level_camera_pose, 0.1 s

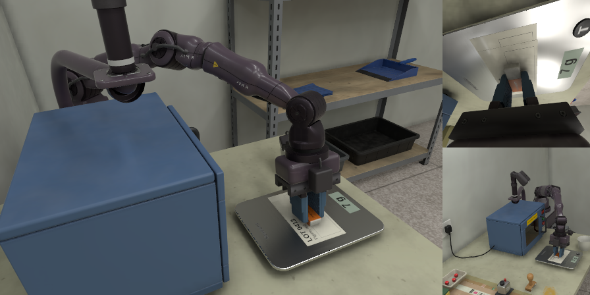R 134 370 423, 6 98 -16, 94 0 34, 21. Camera 407, -2 49 87, 100 5 0
R534593356506598484594500534021

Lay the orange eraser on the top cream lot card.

R534593356506598484594500534011
